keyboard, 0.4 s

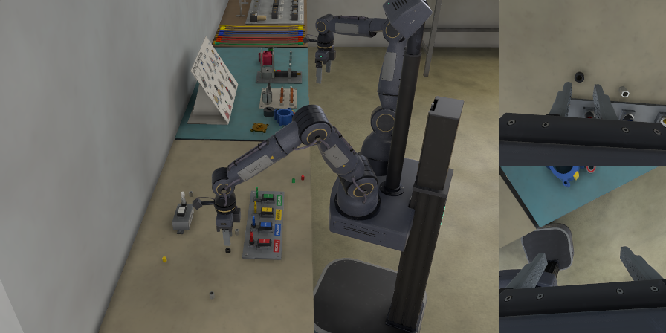R 289 931 2036, 0 100 0, 43 0 90, 110. L -104 1120 1229, 1 100 0, 8 0 100, 32. Base. Camera 1177, -2 57 82, 100 3 0

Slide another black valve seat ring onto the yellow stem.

L> a4 f6 s4
